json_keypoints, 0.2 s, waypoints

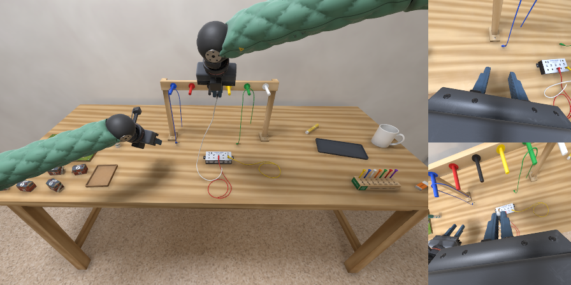R 760 126 362, 53 6 -85, 11 -99 0, 7. L 736 385 138, 66 -9 -74, -13 -99 0, 40. Camera 147 21 645, 77 14 -62, 19 -98 0
{"right": {"points": [697.1, 118.9, 463.5, 758.6, 139.6, 361.7, 761.5, 112.9, 361.6]}, "left": {"points": [656.6, 395.9, 227.6, 732.1, 355.3, 138.5, 740.0, 414.7, 138.3]}}

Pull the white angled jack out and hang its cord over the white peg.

{"right": {"points": [707.5, 98.3, 512.4, 773.3, 120.3, 414.0, 776.7, 100.6, 413.9]}, "left": {"points": [656.5, 396.1, 227.5, 732.0, 355.6, 138.3, 739.8, 415.0, 138.1]}}
